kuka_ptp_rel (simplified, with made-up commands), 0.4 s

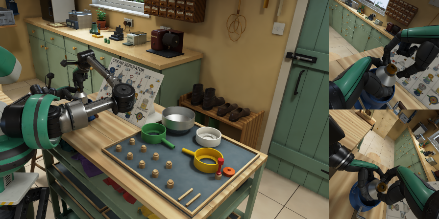R joints 106 60 -76 103 89 -71 11, 557 -201 171, -1 -1 -100, 85 53 -1, 32, tips 15 22 124, 24 69 125, 6 69 125, -10 43 57, -22 41 52. L joints 58 8 -54 98 22 -52 97, 556 -201 118, 8 -89 -45, -100 -9 1, 62, tips 15 -10 124, 25 -86 126, 6 -88 125, -11 -43 56, -22 -42 51. Torso joints 194. Base. Camera -788 -567 738, 89 -6 -45, -4 -100 5

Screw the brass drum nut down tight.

R: PTP_REL {A1 -2.69, A2 -11.81, A3 4.21, A4 -23.92, A5 24.07, A6 -17.47, A7 -58.10}
R: GRIP(28.9)
R: SET_thumb({thumb_x 0.4, thumb_y 3.9, thumb_z -0.2})
R: SET_index({index_x 0.1, index_y -1.9, index_z 0.0})
R: SET_middle({middle_x 0.0, middle_y -0.6, middle_z 0.1})
R: SET_ring({ring_x 0.1, ring_y -1.8, ring_z 6.1})
R: SET_little({little_x 0.6, little_y -1.3, little_z 5.0})
L: PTP_REL {A1 0.18, A2 -0.02, A3 0.10, A4 0.22, A5 0.04, A6 -0.28, A7 0.02}
L: GRIP(47.4)
SET_torso({t1 -1.4})
